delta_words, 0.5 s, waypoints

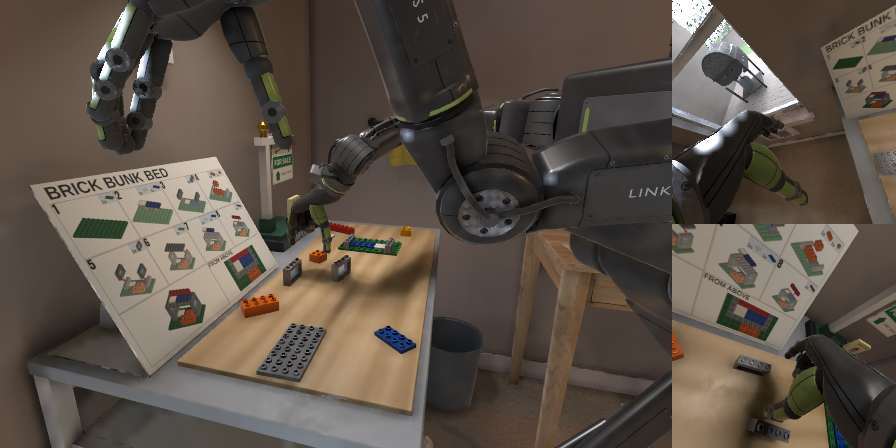R -60 262 779, 0 100 0, -83 1 56, 55, tips 15 -1 124, 15 95 125, 6 44 74, -10 40 66, -21 38 59. L -101 11 300, 0 100 0, 100 0 9, 96, tips 15 12 123, 21 -106 124, 4 -106 125, -13 -107 122, -28 -104 102. Base. Camera 348, 0 27 96, 100 0 0

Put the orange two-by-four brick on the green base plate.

R left 53 up 1 near 106 ccw 39 tipleft 1 open 1t500500500i500500500m500500500r500500499l500500500 L right 0 B500500500
